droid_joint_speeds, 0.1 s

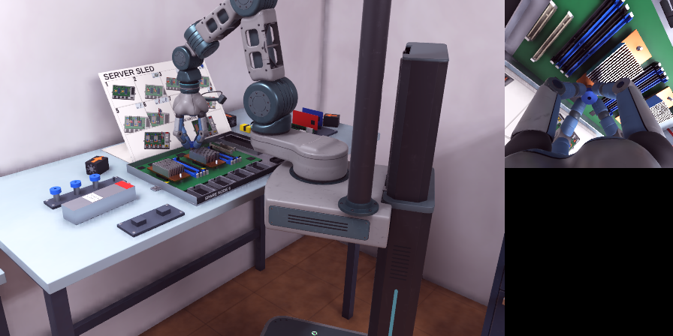R joints 22 -7 4 131 0 45 -83, 489 -137 65, 0 0 -100, 38 93 0, 21, tips 0 -19 157, 20 0 158, 0 21 157, -19 0 158. Torso joints 581. Base. Camera -149 1161 584, 30 -87 -39, -95 -32 0

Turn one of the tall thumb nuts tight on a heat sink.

[-0.37, 0.52, 0.06, -0.06, 0.04, 0.08, 2.08, 0.96, 0.000, 0.000, 0.000, 0.000, 0.000, 0.000, 0.000, 0.000, 0.000, 0.000, 0.000, 0.000, 0.000, 0.000, 0.000, 0.00]
